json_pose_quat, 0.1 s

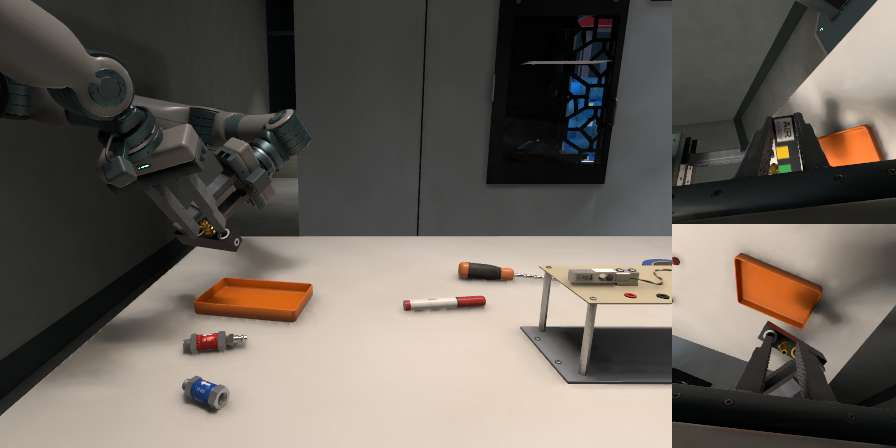R 622 -76 144, 22 60 -77, -97 3 -26, 34. L 576 -31 122, -57 -56 -61, 22 61 -76, 30. Camera 876 -716 301, -8 97 -23, 100 8 0
{"right": {"position": [0.622, -0.076, 0.144], "rotation": [0.314, -0.685, 0.644, 0.133], "gripper": 0.034}, "left": {"position": [0.576, -0.031, 0.122], "rotation": [0.227, -0.227, -0.867, 0.381], "gripper": 0.030}}

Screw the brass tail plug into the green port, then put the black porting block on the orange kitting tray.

{"right": {"position": [0.615, -0.094, 0.168]}, "left": {"position": [0.575, -0.031, 0.122], "rotation": [0.226, -0.227, -0.867, 0.382], "gripper": 0.001}}
